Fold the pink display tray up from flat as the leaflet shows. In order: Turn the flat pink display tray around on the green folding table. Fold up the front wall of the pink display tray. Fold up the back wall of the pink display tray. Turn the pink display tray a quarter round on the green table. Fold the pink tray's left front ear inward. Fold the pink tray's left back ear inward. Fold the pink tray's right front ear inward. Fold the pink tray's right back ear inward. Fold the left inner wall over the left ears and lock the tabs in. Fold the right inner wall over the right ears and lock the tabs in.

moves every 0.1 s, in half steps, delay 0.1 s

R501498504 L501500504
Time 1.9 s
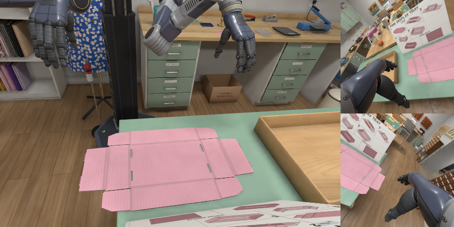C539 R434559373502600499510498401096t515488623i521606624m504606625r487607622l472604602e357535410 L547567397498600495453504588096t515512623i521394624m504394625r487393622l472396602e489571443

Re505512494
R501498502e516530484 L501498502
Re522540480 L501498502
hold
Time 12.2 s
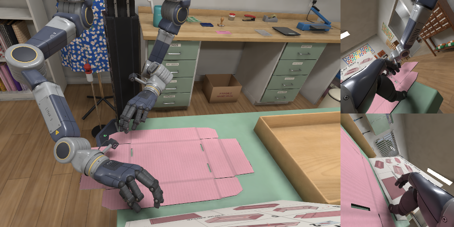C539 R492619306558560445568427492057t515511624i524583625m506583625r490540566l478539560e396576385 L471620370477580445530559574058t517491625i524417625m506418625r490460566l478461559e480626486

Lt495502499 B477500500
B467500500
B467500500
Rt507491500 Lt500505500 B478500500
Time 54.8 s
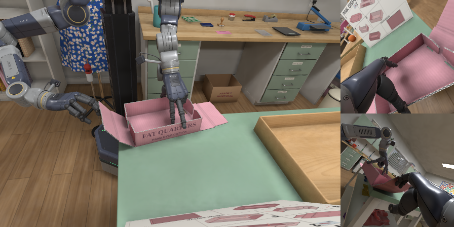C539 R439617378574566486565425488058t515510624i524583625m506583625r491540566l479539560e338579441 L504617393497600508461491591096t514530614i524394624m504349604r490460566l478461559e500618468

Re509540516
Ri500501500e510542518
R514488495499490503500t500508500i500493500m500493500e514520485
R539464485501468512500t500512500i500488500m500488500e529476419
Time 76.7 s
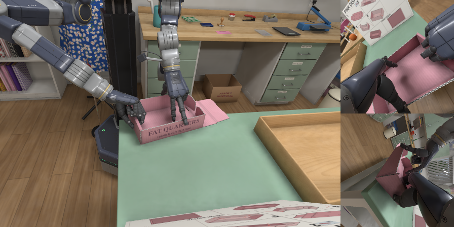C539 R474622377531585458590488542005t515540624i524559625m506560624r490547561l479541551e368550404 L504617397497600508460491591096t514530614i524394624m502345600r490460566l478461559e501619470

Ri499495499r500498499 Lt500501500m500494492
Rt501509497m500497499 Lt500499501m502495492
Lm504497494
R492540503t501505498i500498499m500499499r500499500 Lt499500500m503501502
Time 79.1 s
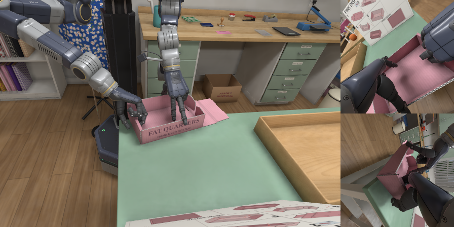C539 R473622376518585450590506543023t515528624i524566626m506566626r490537564l479539559e373543402 L505617397497600508460491591096t514529614i524394624m504346601r490460566l478461559e501619470

Ri500499500r500502508
R488540501504500509500r500502508
Rm501499499
Rr500503508
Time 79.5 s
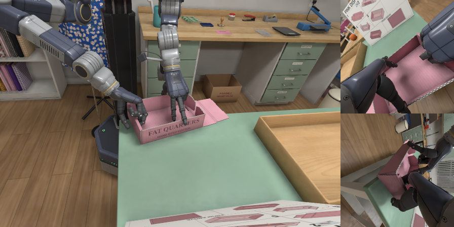C539 R473622376517585450590507543023t515528624i524567626m506566626r490537564l479539559e374542402 L505617397497600508460491591096t514529614i524394624m505346602r490460566l478461559e501619470

hold
Ri499498499 L502502499
R490540500r499503508 L502492499
Ri499497499m500498500r499503509 L499474498
Rr499503509 L499438498t500502499m499495492
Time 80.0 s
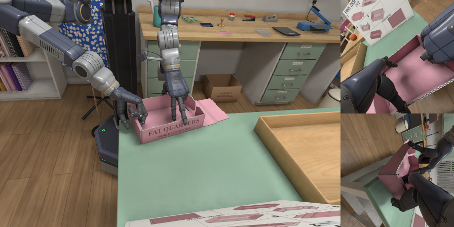C539 R473622376517585450590507543023t515528624i523567625m507566625r491539563l479539559e374542402 L505615398497600509460491591096t514529615i524394624m505348604r490460566l478461559e501617468

Rm499498500r499503510 L501416497m499494492
L502444496m500495494
Ri500496499r499504510
Rr499504511 L502502499m500500499
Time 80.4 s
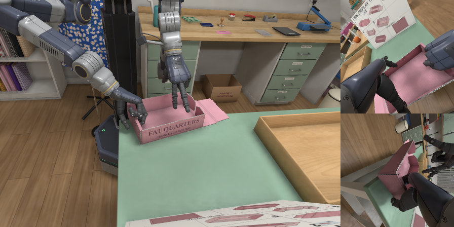C539 R473622376517585450590507543023t515528624i523567625m506566626r490539564l479539559e373543402 L504602398496600509460491591096t514531614i524394624m504344599r490460566l478461559e501611461

Rm500497499 Lm500502502
Rr499504511 Lm500502503
Ri500495499r499504511 Lt511493505i500495498
Lt545464507i501488494r500502510l500501503
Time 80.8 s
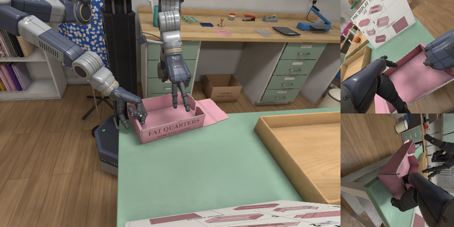C539 R473622376518585450590506543023t515528624i524567625m506566626r490539564l479539559e373543402 L504602398496600509460491591096t514531614i524394624m504345600r490460566l478461559e501611461

Rr499504512 Lt564428492i502473484m500501501r497481544l499497523
Lt551400469i503467474r492432552l490466544
Rm500496499 Lt502397454i502474479r493399522l483428532
Ri499494499 Lt479430464i501489489l483424506
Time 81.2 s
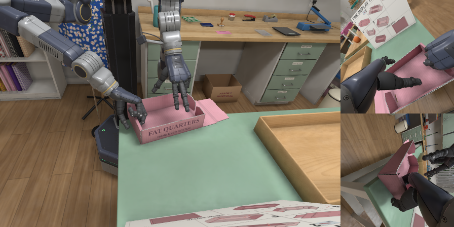C539 R472622376518585450590506543023t515528624i524567625m506566626r490540564l479539559e373543402 L504602398496600509460491591078t584448601i526365607m504346602r485423620l476447596e501611461

Lt480469483i500496495
Rr500504512 Lt492494497i498502502m500505504r500489490
Ri499494499m500496498r500504513 Lt497511509i492527519m499533521r500511508l499497498
Lt489525514i491562526m500584515r503557517l503529513
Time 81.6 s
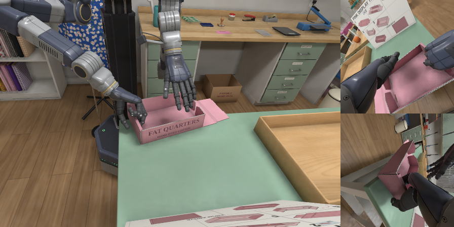C539 R472622376518585450590506543023t515528624i524566626m506566626r490540564l479539559e373543402 L504602398496600509460491591029t561400576i525363604m504350605r483360602l461382590e501611461

Lt478538510i493576519m502601476r506593491l512568502
Lt466545497i498560505m502573452r507583459l516575474
Ri499493498r498505512 Lt474532491i500530497m502529457r504543447l511548458
Lt483520495l506515470
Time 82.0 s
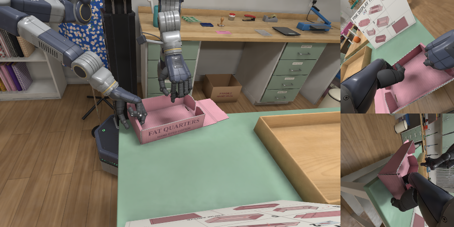C539 R472622376518585450590506543023t515528624i524566626m507566625r491539565l479539559e373543402 L504602398496600509460491591000t533442586i516442627m506455584r489457587l472457583e501611461

Rm499495498 Lt495506497i500503499m500501495r500499490l503501489
Ri499493498 L502502496500502500500t497504498i500505499r500500497l501500495
L495500482492518503500t498502498
L487498468485534503500i501504499
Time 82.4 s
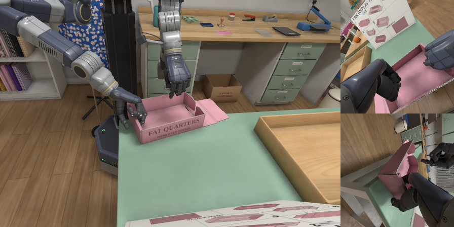C539 R472622376518585450590506542023t515528624i524566626m506566625r490539565l479539559e373543402 L504602397497600508462491592000t523455581i517449625m506456574r490459567l477462561e501611461

L492500479490524502500
Ri499492498r500505513
Rm500495499
R503502498500500500500
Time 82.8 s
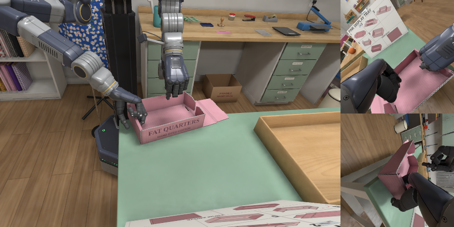C539 R472622376518585450590506542023t515528624i524566626m506566625r490539565l479539559e373543402 L502601394496600502476497597000t521456580i517452625m506456574r490460566l478462560e502612462

Rm501494498
R502508496
Rr499502506
Ri499495498m500497499r499501505
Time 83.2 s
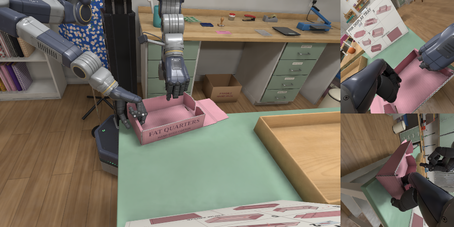C539 R473621376520584450590503542020t515528624i523563625m507564625r490542573l479539559e372543403 L503602393496600503475496597000t521456580i517452625m506456574r490460566l478462560e502612462

Ri499496498r499501504 L497500499497506499500
Rm499498499r499502501 L486496480488530501500
Ri500496499r500500502 L475494461479554505500
Ri500497499r500500501 L471494454475562505500
